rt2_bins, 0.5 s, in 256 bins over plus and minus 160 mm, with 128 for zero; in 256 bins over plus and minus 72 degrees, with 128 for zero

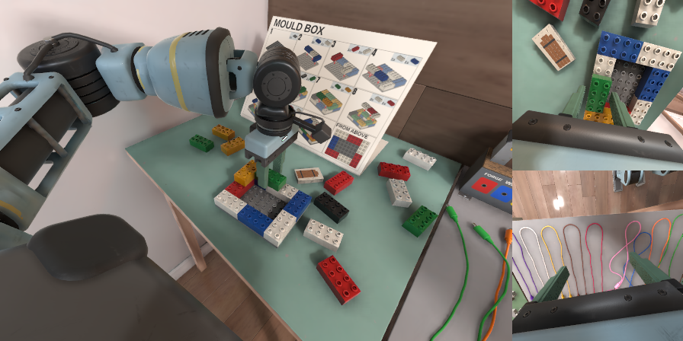R 380 -400 156, -1 -1 -100, 1 100 -1, 110. L 500 211 45, -1 0 -100, -100 6 1, 45. Base. Head 35 44. Camera 208 47 379, 59 41 -69, 57 -82 0

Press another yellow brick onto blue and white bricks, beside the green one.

0 128 128 128 128 128 128 0 138 158 157 128 128 90 151 128 128 128 128 128
